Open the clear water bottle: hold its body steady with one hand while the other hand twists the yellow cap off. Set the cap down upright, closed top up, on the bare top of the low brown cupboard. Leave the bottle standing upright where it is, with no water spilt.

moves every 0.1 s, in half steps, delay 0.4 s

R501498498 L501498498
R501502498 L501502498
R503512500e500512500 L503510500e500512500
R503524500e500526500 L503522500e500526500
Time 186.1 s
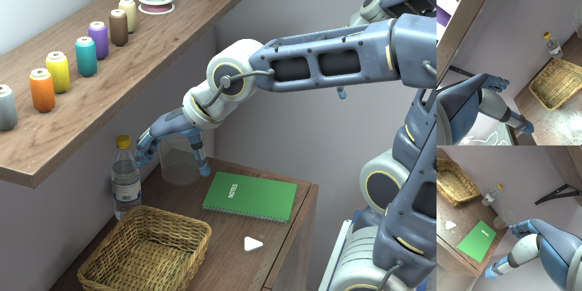C533 R563651547500600500408500538081t513490603i518589604m503590605r489590602e608571469 L492638457500600500592500462080t513510603i518411604m503411605r489410602e586572410

R501532498e501538498 L501534498e500538500
R501540498e500540500 L501542498e500540500
R501550498e498540506 L501550498e499540502
R501548498e499540504 L503546500e499540502
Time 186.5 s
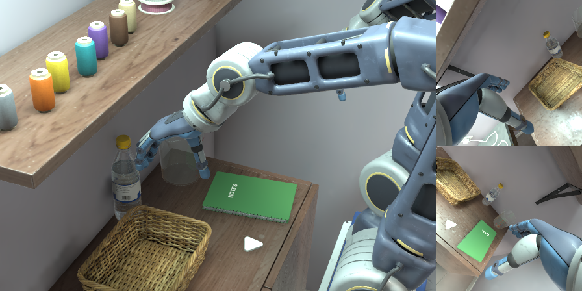C533 R563653547500600500408500538081t513490603i518589604m503590605r489590602e608572469 L492640457500600500592500462080t513510603i518411604m503411605r489410602e586573410

R500542500e499540502 L503544500e500540500
R503536500e500540500 L501538498e500540500
R503538500e500540500 L501536498e500540500
R503540500e500540500 L501538498e500540500
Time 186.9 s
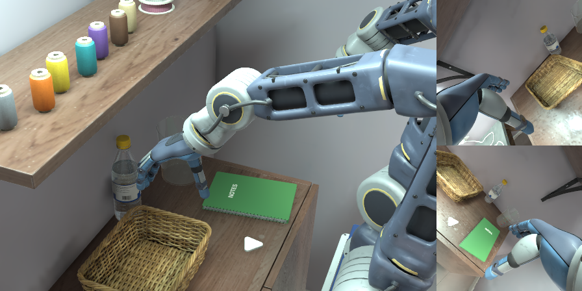C533 R563663547500600500408500538081t513490603i518589604m503590605r489590602e608581469 L492650457500600500592500462080t513510603i518411604m503411605r489410602e585581410

R501538498e500540500 L502538501e500540500
R501536498e501540498 L503538500e500540500
R500538500e500540500 L501538498e500540500
R500538500e500540500 L501538498e500540500
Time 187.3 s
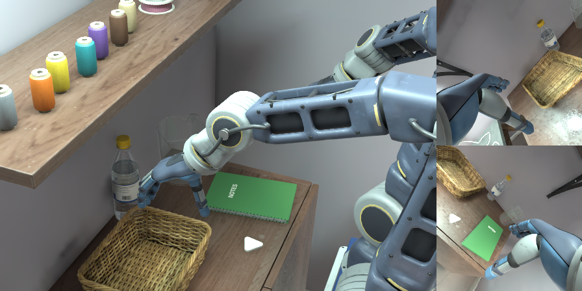C533 R563671547500600500408500538081t513490603i518589604m503590605r489590602e608589469 L492658457500600500592500462080t513510603i518411604m503411605r489410602e585590410

R503536500e500540500 L501536498e500540500
R503538500e500540500 L503538500e500540500
R501538498e500540500 L503538500e500540500
R501538498e500540500 L501538498e500540500
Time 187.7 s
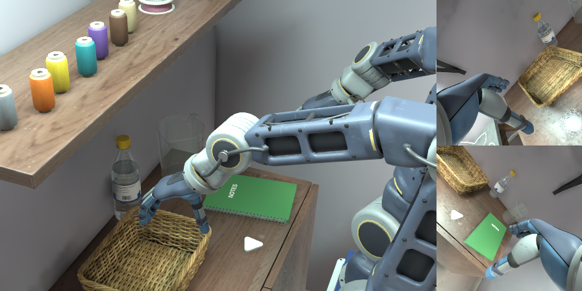C533 R563681547500600500408500538081t513490603i518589604m503590605r489590602e608598470 L492668457500600500592500462080t513510603i518411604m503411605r489410602e585599410

R503538500e500540500 L501536498e500540500
R501532498e501540496 L500532500e501540498
R501520498e502536494 L502522501e502536497
R501508498e502520497 Le503520500
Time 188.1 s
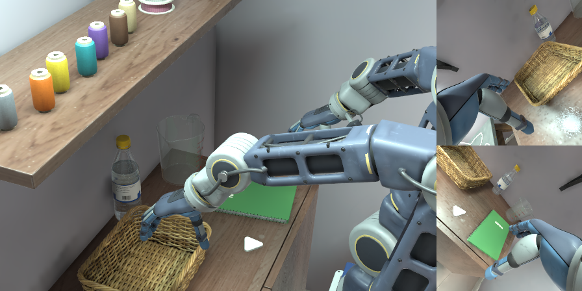C533 R563690547500600500408500538081t513490603i518589604m503590605r489590602e608607470 L492676457500600500592500462080t513510603i518411604m503411605r489410602e585608410

L501500498
hold
hold
hold
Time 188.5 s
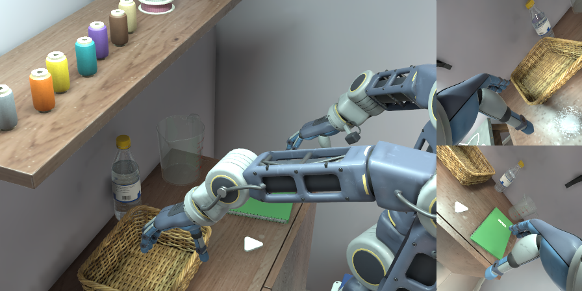C533 R563696547500600500408500538081t513490603i518589604m503590605r489590602e608616469 L492683458500600500592500462080t513510603i518411604m503411605r489410602e586616410

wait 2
Ri501500500r500487501
Ri502500500m501500500r500463494
Rm502500500r502448471
Rr502460456
Rr502483464
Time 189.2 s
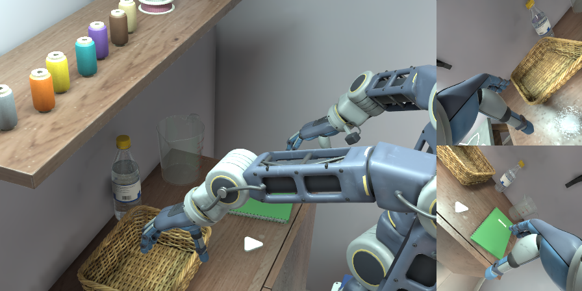C533 R563696547500600500408500538081t513490603i518589604m503590605r489590602e608616469 L492683457500600500592500462080t513510603i518411604m503411605r489410602e586617410

Rr501497483
Rr500499494
R500498500t500503501i500496501m500496500r500500496
R488494499500504500500t500512501i500485501m500488500 L496504505504496501500
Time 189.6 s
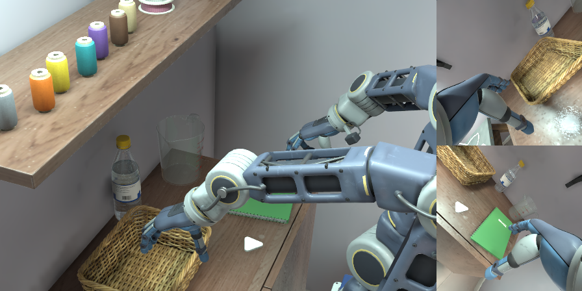C533 R563696547500600500408500538081t513490603i520589604m505590605r491536576e608616469 L492683457500600500592500462080t513510603i518411604m503411605r489410602e586617410

R471490498500510500500m500488500 L493508512512492501500
R454482498500516500500t500512500i500489500m500488500 L487514520520488503500
R441476498500522500500t500504500i500496500m500495500 L482518527526484502500
R431474498502524501500t500505500m500495500 L480522530528482503500
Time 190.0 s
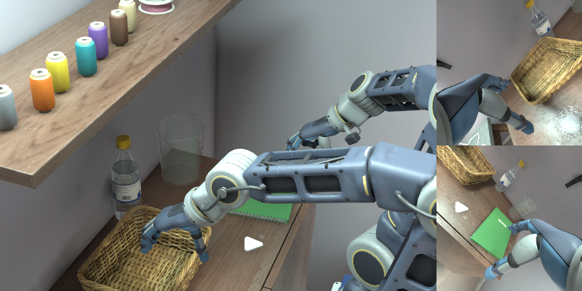C533 R563696547500600500408500538081t513490603i520588605m505589605r492533557e608616469 L492683457500600500592500462080t513510603i518411604m503411605r489410602e586617410

R425472496502526501500t500508500i500497500 L477524533529480505500
R425472496500526500500t500502500i500499500 L477524533532480504500
R425472496499526502500t500508500i500496500m500495500r500500499 L479524534532480504500
R425472496500526503500t500499500i500501500m500499500r500499500 L479524534530480503500
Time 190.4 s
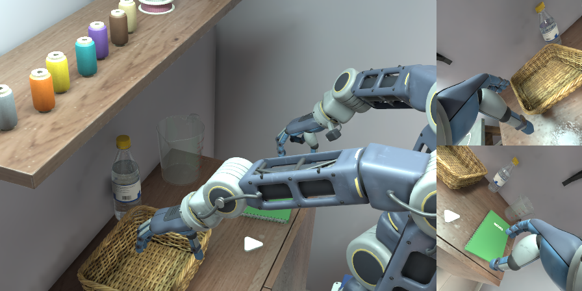C533 R553693546501600500413501549057t513504605i520573606m505575605r491534556e607616467 L489686462498599514595506471080t513510603i518411604m503411605r489410602e583616411

R425472496502526501500t500498500m500501500 L479524534530480503500
R425472496500528500500 L479522537532480504500
R425470496499528502500 L481520541532480504500
R425472496499526502500r500501500 L485516549530480503500
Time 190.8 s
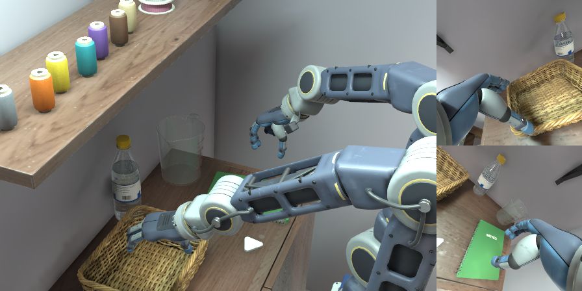C533 R539688546501600500422501563051t513508605i520571606m505572605r491534556e600616467 L484690470492594533598513485080t513510603i518411604m503411605r489410602e576615415

R425472496500526500500 L487512556530480503500
R425474496500528500500 L490508563530480503500
R425476496499528502500 L492504570532480504500
R424480494500526503500 L495502572532480504500
